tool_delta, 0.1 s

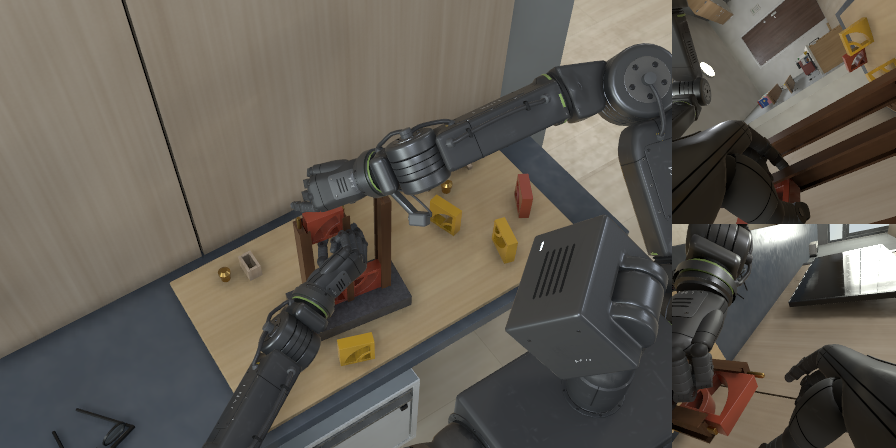R -67 960 762, -26 75 60, -92 -1 -38, 51, tips 13 -4 105, 13 83 105, 5 36 62, -9 34 55, -18 33 49. L -47 1063 766, -13 6 99, -95 26 -14, 21, tips 12 -16 105, 12 -63 106, 5 -36 62, -9 -34 55, -18 -33 50. Base. Camera 1304, -4 80 59, 100 5 0

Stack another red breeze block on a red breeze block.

R490464490510513511499t500501500i500500500m500500499r500500500l501500500 L553514503499508500499t500500500i500500500m500500500r500500499l500500500 B500500500
